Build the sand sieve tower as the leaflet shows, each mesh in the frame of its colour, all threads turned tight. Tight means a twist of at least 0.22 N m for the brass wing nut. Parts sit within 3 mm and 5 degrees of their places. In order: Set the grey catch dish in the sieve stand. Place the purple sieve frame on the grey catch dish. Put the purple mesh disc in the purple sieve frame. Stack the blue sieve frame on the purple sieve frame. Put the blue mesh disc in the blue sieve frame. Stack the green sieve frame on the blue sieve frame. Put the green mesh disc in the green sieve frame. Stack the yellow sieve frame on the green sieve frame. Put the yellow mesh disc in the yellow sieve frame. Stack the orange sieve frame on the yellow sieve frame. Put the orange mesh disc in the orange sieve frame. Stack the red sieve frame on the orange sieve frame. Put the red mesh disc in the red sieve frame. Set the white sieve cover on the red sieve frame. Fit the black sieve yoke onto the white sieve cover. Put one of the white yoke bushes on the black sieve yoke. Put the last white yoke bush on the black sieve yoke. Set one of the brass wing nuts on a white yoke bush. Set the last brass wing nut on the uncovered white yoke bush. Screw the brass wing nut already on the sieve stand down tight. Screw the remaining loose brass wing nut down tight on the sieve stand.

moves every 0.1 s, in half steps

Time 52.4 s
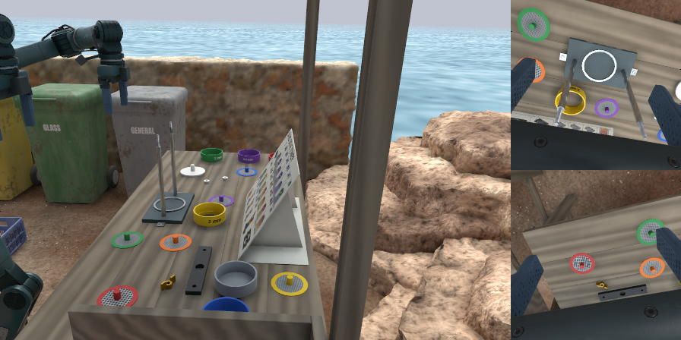C521 R364561460499600500505500600110e337523392 L395562537501600500505500600110e342520588

R500500500500500500460 L500500500500500500460
R503502495499506502460 L500506507500498500460
R507504485501514503460 L500512519500494500460
R512510472502530508460 L501528540500484500460
R518514459504548512460 L500544563500474500460
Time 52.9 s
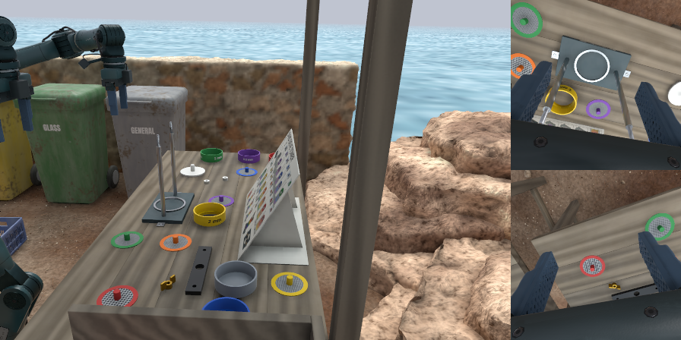C521 R365563456496600501521500598074e336524390 L396566542501600500497500600077e341521591

R524518452505566515460 L499560583499464502460
R526520448509576517460 L501568596500458500460
R529520448510580518463 L501574603500458500461
R530522446514580515500e468518460 L502576606500462500500
R535522446516580512500e465514461 L500572600500470500500
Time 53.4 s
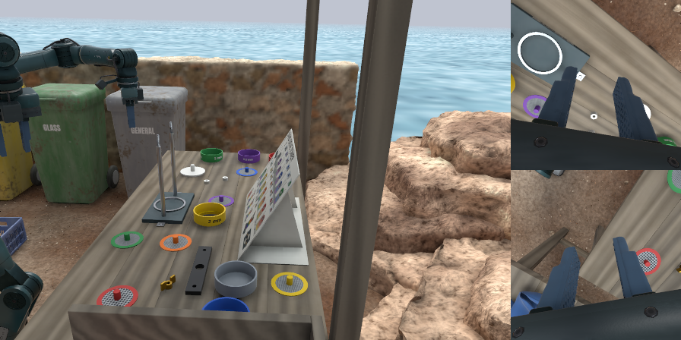C521 R373568442487598517579500562029e330530381 L396585568500600500463500593032e331530604

R537522445517580510500 L499564591502478501500
R541524443518578509500 L500550570502486501500
R545528441519578504500 L500534547500492500500
R547530437520578502500 L502516524
R550530437519578500500 L501504510
